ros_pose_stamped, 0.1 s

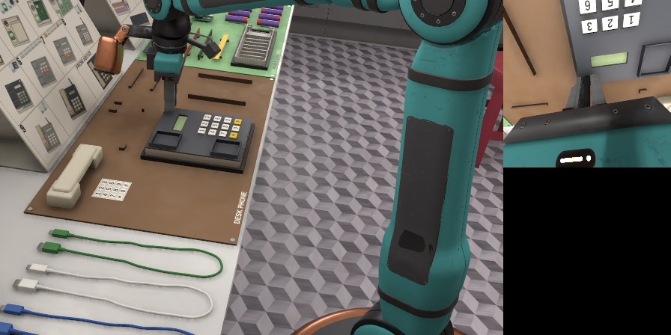R 638 -155 43, 0 0 -100, -42 91 0, 14. Camera 49 745 635, 33 -75 -57, -89 -45 8
pose: {position: {x: 0.6384, y: -0.1545, z: 0.0426}, orientation: {x: 0.216, y: -0.976, z: -0.001, w: 0.001}}
gripper: {position: 0.0142}

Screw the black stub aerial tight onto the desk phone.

pose: {position: {x: 0.6378, y: -0.1544, z: 0.0423}, orientation: {x: -0.057, y: -0.998, z: 0.000, w: 0.001}}
gripper: {position: 0.0096}
